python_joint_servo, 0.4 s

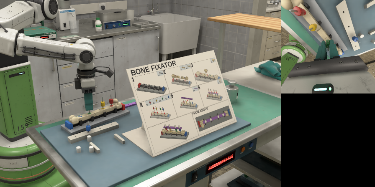R joints 67 85 -107 119 -103 78 -2, 672 -48 87, 1 0 -100, 84 -54 1, 15. Torso joints 474. Base. Camera 1583 -734 599, -63 68 -38, 73 68 0
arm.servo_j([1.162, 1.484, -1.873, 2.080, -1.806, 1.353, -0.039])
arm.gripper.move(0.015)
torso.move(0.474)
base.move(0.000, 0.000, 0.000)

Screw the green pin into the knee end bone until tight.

arm.servo_j([1.195, 1.390, -1.809, 2.085, -1.857, 1.455, 0.788])
arm.gripper.move(0.000)
